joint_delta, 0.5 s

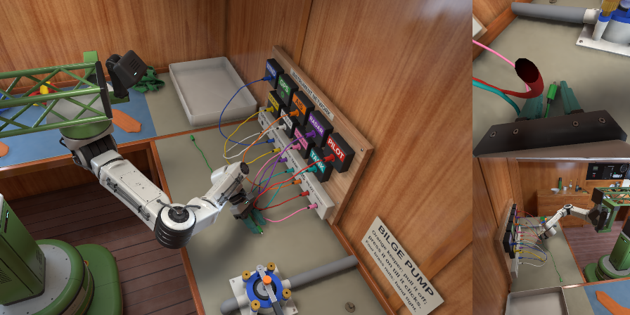R joints 67 86 -105 110 -146 90 107, 813 -244 825, 41 -62 -67, -84 -55 0, 37. Torso joints 334. Base. Camera 453 -827 1865, 28 64 -71, 94 -34 5

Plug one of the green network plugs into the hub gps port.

R499495496494494496500463
